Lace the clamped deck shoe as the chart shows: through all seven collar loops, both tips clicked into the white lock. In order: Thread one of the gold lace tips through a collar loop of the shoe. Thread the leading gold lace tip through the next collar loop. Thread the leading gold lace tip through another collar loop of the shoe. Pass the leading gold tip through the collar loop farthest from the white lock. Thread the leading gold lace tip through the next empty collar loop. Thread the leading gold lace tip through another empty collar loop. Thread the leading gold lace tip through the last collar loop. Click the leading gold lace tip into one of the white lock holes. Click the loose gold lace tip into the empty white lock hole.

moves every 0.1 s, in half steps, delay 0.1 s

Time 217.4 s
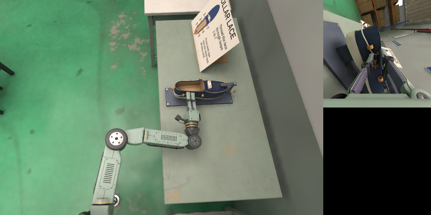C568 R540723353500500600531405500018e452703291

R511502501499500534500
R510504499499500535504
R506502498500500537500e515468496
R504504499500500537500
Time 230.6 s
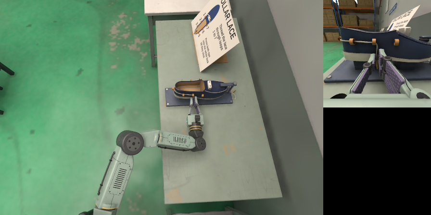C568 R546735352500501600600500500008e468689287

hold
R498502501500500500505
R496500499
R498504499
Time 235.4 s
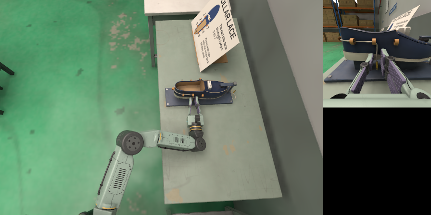C568 R546735352500501600600500500018e468689287

hold
hold
hold
hold
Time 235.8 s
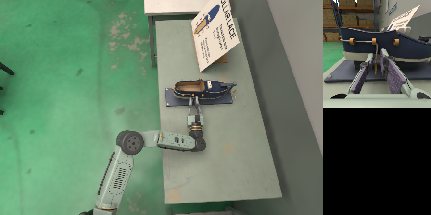C568 R546735352500501600600500500018e468689287

hold
hold
hold
hold
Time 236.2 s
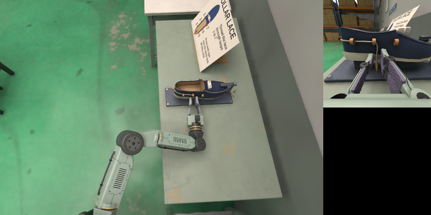C568 R546735352500501600600500500018e468689287

hold
hold
hold
hold
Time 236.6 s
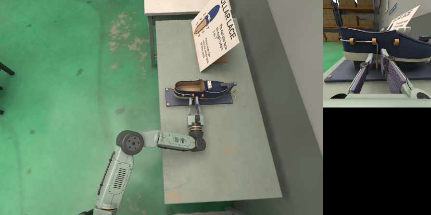C568 R546735352500501600600500500018e468689287

hold
hold
hold
hold
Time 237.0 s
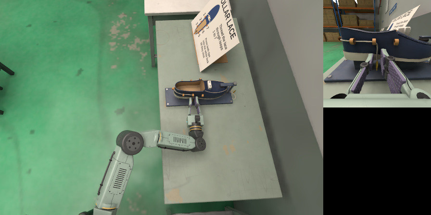C568 R546735352500501600600500500018e468689287

hold
hold
hold
hold
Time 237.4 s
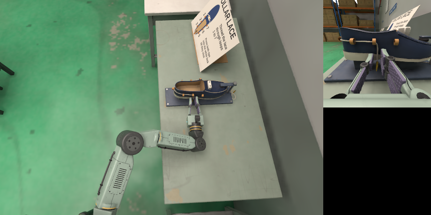C568 R546735352500501600600500500018e468689287

hold
hold
hold
R500506500
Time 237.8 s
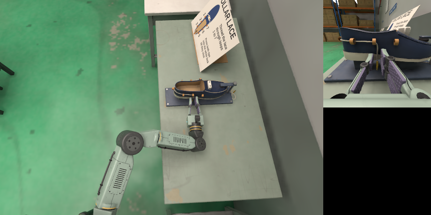C568 R546735352500501600600500500018e468689287

R499512498
R499514498
R500512500
R499506502
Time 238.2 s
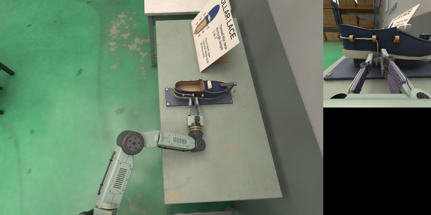C568 R546737352500501600600500500018e468691287

R499502504
hold
R501500502500500500494
hold
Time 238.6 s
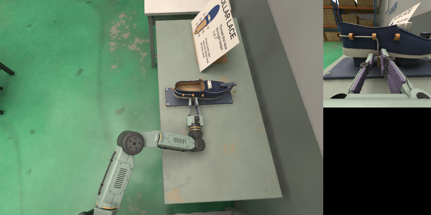C568 R546738352500501600600500500018e468691287

hold
R499500502
hold
hold
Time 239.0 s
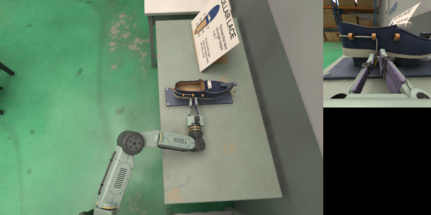C568 R546738352500501600600500500012e468691287

R499500502
hold
hold
hold
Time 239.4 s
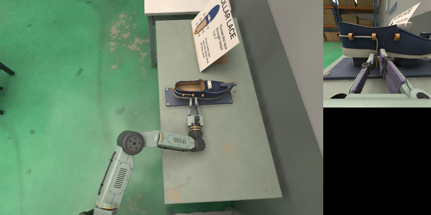C568 R546738352500501600600500500012e468691287

hold
hold
hold
hold
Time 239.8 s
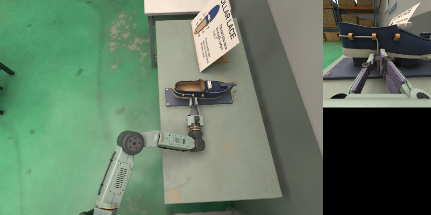C568 R546738352500501600600500500012e468691287

hold
hold
hold
hold
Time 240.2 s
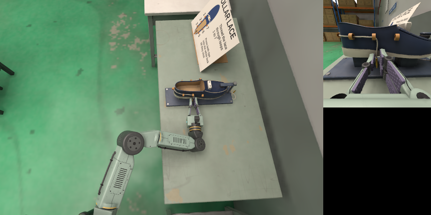C568 R546738352500501600600500500012e468691287

hold
hold
hold
hold
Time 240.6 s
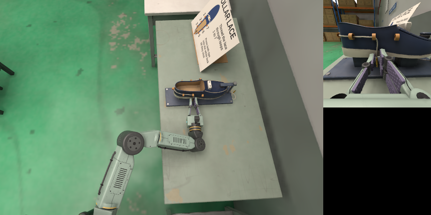C568 R546738352500501600600500500012e468691287

hold
hold
hold
hold
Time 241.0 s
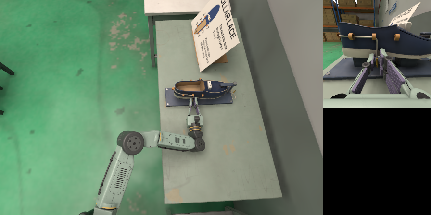C568 R546738352500501600600500500012e468691287

hold
hold
hold
hold
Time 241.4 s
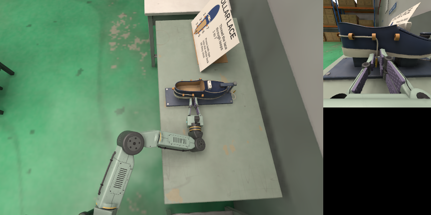C568 R546738352500501600600500500012e468691287

hold
hold
hold
hold
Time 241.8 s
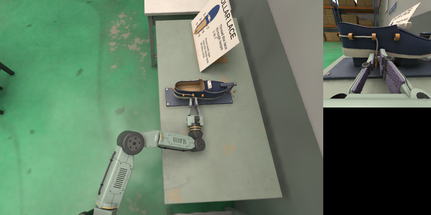C568 R546738352500501600600500500012e468691287

hold
hold
hold
hold
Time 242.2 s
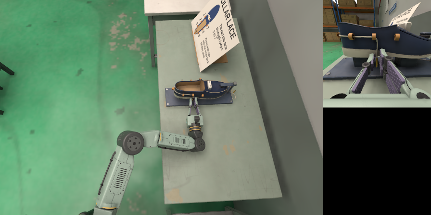C568 R546738352500501600600500500012e468691287

hold
hold
hold
hold
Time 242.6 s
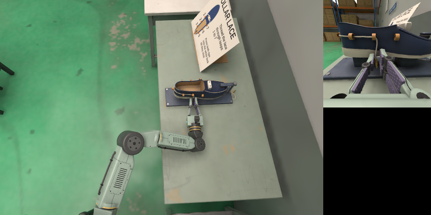C568 R546738352500501600600500500012e468691287

hold
hold
hold
hold
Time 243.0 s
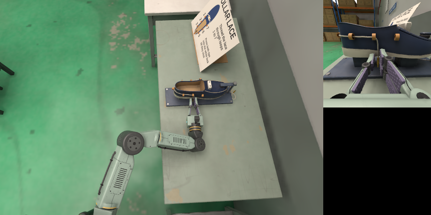C568 R546738352500501600600500500012e468691287

hold
hold
hold
hold
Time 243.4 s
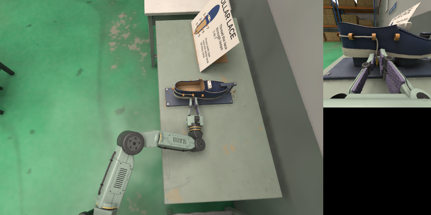C568 R546738352500501600600500500012e468691287

hold
hold
hold
hold
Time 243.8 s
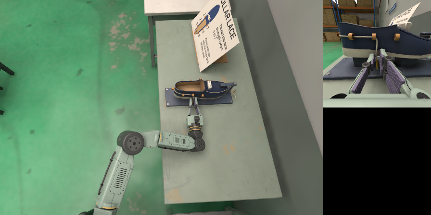C568 R546738352500501600600500500012e468691287

hold
hold
hold
hold
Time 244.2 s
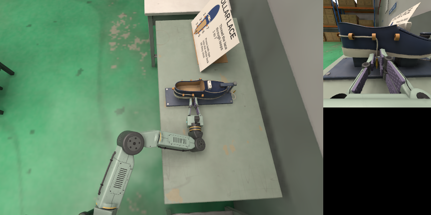C568 R546738352500501600600500500012e468691287

hold
hold
hold
hold
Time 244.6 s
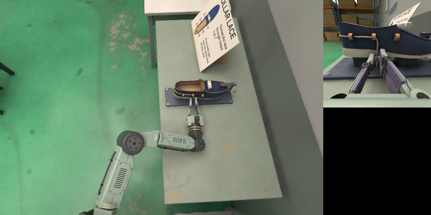C568 R546738352500501600600500500012e468691287

hold
hold
hold
hold
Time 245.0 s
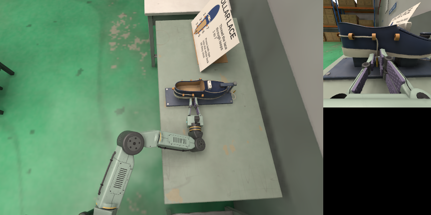C568 R546738352500501600600500500012e468691287

hold
hold
hold
hold
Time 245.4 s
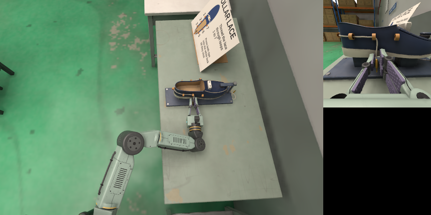C568 R546738352500501600600500500012e468691287

hold
hold
hold
hold
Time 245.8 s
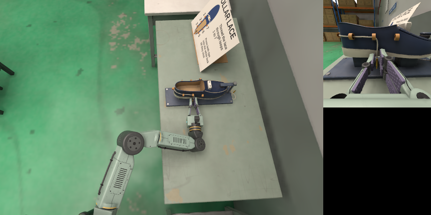C568 R546738352500501600600500500012e468691287

hold
hold
hold
hold
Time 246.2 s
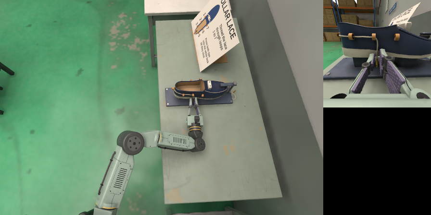C568 R546738352500501600600500500012e468691287

hold
hold
hold
hold
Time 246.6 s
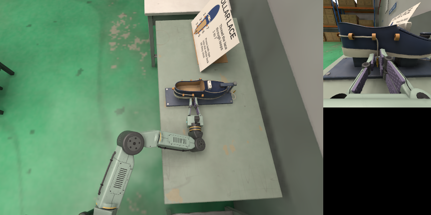C568 R546738352500501600600500500012e468691287

hold
hold
hold
hold
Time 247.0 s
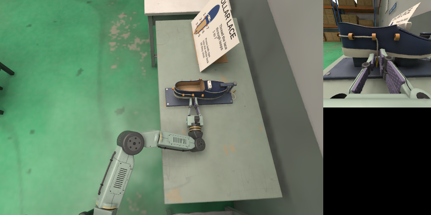C568 R546738352500501600600500500012e468691287

hold
hold
hold
hold
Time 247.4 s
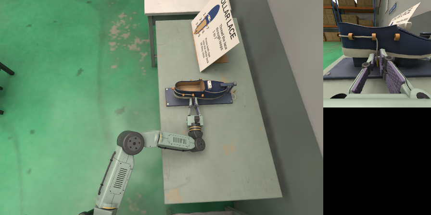C568 R546738352500501600600500500012e468691287

hold
hold
hold
hold
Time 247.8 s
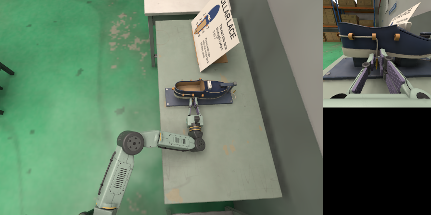C568 R546738352500501600600500500012e468691287

hold
hold
hold
hold
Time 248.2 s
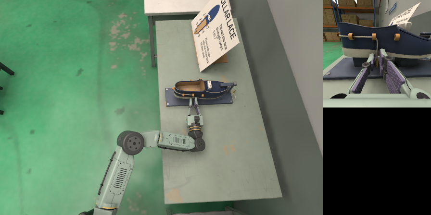C568 R546738352500501600600500500012e468691287

hold
hold
hold
hold
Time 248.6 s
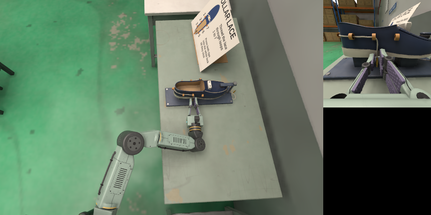C568 R546738352500501600600500500012e468691287

hold
hold
hold
hold
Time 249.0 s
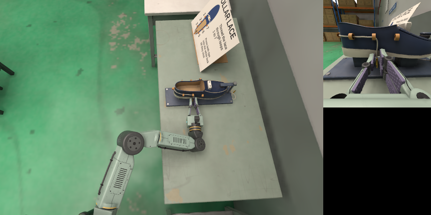C568 R546738352500501600600500500012e468691287

hold
hold
hold
hold
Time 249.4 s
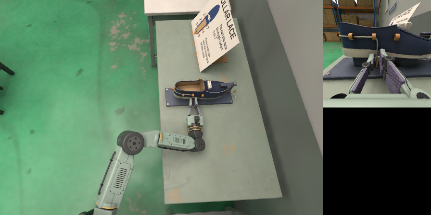C568 R546738352500501600600500500012e468691287

hold
hold
hold
hold
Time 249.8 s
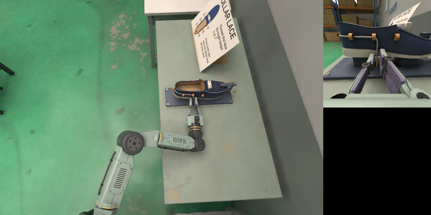C568 R546738352500501600600500500012e468691287

hold
hold
hold
hold
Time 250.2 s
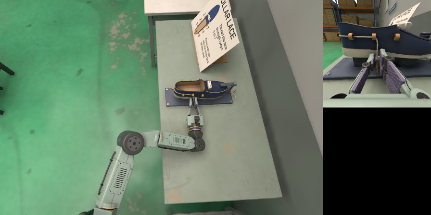C568 R546738352500501600600500500012e468691287

hold
hold
hold
hold
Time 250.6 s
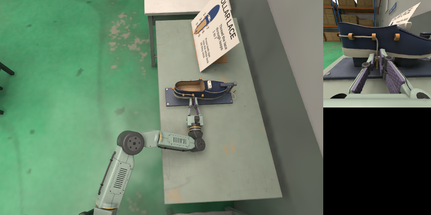C568 R546738352500501600600500500012e468691287

hold
hold
hold
hold
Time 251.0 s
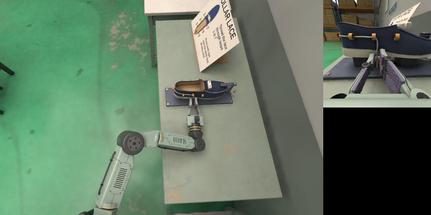C568 R546738352500501600600500500012e468691287

hold
hold
R499498504
R499496504
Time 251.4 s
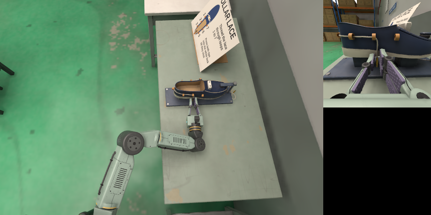C568 R546738352500501600600500500012e468691287

R499494504
hold
hold
R499496504502498499497
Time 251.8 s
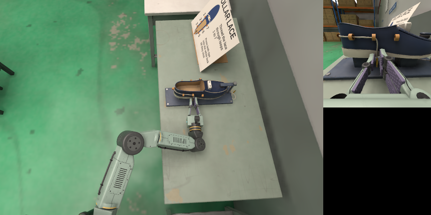C568 R546737352500501600600500500012e468691287

hold
hold
R497500503500500500500
hold
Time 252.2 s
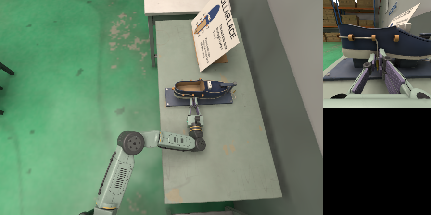C568 R547737352500501600600500500008e468691287

hold
hold
hold
hold
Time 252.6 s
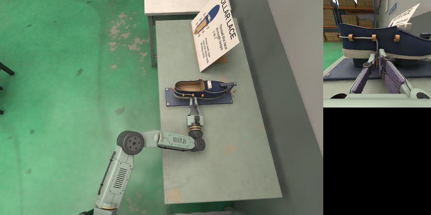C568 R546737352500501600600500500008e468691287

hold
hold
hold
hold
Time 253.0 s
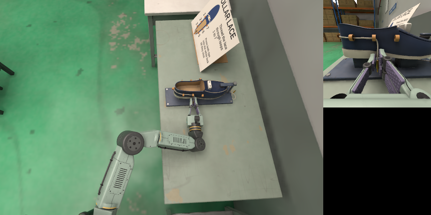C568 R546737352500501600600500500008e468691287

hold
hold
hold
hold
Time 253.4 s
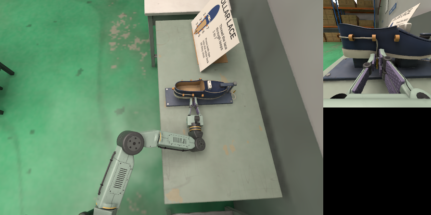C568 R546737352500501600600500500008e468691287

hold
hold
hold
hold
